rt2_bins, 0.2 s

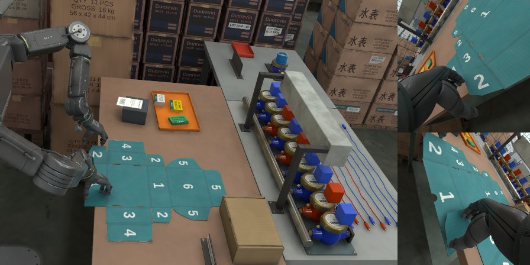R 433 -80 866, -5 -10 -99, 81 57 -10, 55, tips 13 3 105, 18 66 104, 3 75 105, -11 76 102, -23 77 91. L 413 187 899, -15 13 -98, -98 -17 13, 61, tips 13 -3 104, 15 -77 105, 3 -76 105, -11 -76 103, -23 -76 91. Base. Camera 422 -1371 2053, 22 81 -55, 97 -14 18

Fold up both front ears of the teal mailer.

0 127 128 128 128 128 128 40 128 128 128 127 131 127 128 128 128 128 128 128 128 128 128 128 111 136 121 128 100 70 128 128 128 128 128 128 128 128 128 128 128 128 128 128 128 128 128 128
